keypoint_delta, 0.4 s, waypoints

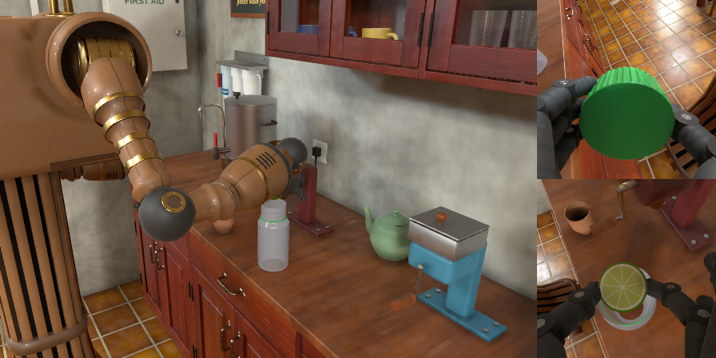R 22 474 1135, -13 71 69, 98 0 19, 35, tips 0 -30 145, 23 78 145, 0 22 146, -23 77 145. L -347 598 1282, 36 50 -79, -92 34 -20, 69, tips 0 44 145, 23 -36 147, 0 -43 147, -23 -37 147. Camera 704, 0 36 93, 100 -1 0

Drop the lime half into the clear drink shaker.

R498507501512500502484500497t500509498i500500500m500485495r500500500 L499500500514495503486505497t500470494i500517497m500517498r500517497
